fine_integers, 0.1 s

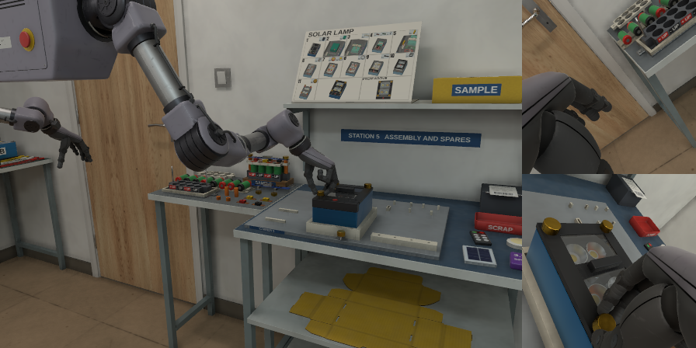R 422 -530 129, 1 1 -100, 56 -83 0, 14, tips 15 34 124, 22 63 125, 5 63 125, -12 42 57, -28 39 52. L 274 361 179, 0 0 -100, -100 0 0, 96, tips 15 12 123, 26 -105 124, 5 -106 125, -16 -106 122, -40 -102 103. Base. Camera -634 -919 451, 85 47 -23, 48 -88 -3
42183,-53038,12936,-29988,-9235,-135,1421,1525,3394,12357,2190,6307,12468,500,6323,12538,-1164,4158,5654,-2758,3947,5187,27440,36058,17855,-22205,22198,19,9600,1504,1200,12308,2592,-10544,12443,500,-10621,12530,-1612,-10636,12167,-3973,-10203,10318,0,0,0

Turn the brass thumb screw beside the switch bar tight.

42268,-53107,13042,-31388,-1806,-41,0,1678,4704,11927,2094,5626,12253,500,5472,12206,-1150,4157,5645,-2734,3949,5180,27453,35977,17820,-22220,22212,1,9600,1500,1194,12310,2591,-10540,12445,500,-10616,12531,-1612,-10635,12168,-3972,-10201,10319,1,0,1
